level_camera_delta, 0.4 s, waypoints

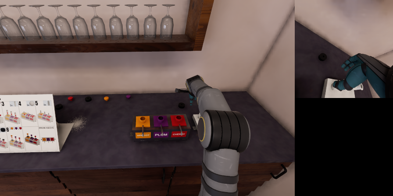R 259 501 596, 9 100 2, 47 -6 88, 43, tips 13 12 105, 17 67 105, 3 67 106. Base. Camera 662, 0 63 78, 100 0 0

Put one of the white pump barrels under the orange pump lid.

R500500500500500500499t500500500i500500500m500500500 B491441500
